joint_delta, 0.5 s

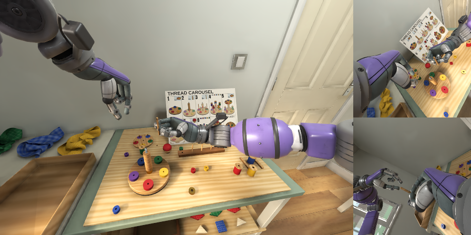R joints 123 48 -110 99 -143 -42 -37, 497 4 260, -49 85 20, 86 50 0, 0, tips 18 37 106, 19 53 108, 7 45 64, -10 42 57. L joints 151 45 -88 109 93 -76 41, 510 90 318, -1 0 -100, -89 45 1, 6, tips 15 -31 124, 16 -62 126, 6 -44 74, -10 -40 66. Torso joints 332. Base. Head -8 29. Camera 202 -14 459, 87 -13 -48, -15 -99 0

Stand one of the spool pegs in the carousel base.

R501501500502500501500500t500502499i500495497r500499501 L509361532446486465595501t500500500i500499500m500500501r500500501 B500500500
